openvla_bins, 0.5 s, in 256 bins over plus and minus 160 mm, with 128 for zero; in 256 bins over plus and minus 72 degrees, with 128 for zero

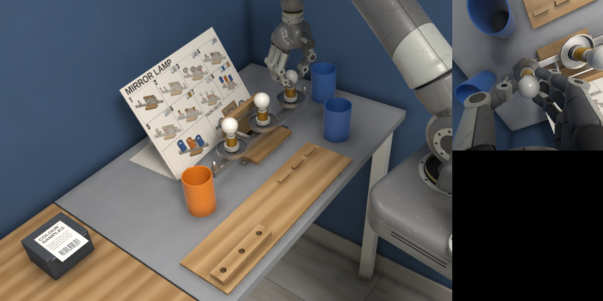R 195 -226 1511, 6 80 60, -91 29 -30, 38, tips 0 -30 175, 30 22 176, 0 32 178, -30 22 176. Base. Camera 948, -9 -78 -62

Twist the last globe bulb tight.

128 129 128 138 208 192 38 128 128 128 128 127 128 128 126 127 128 127 128 128 128 128
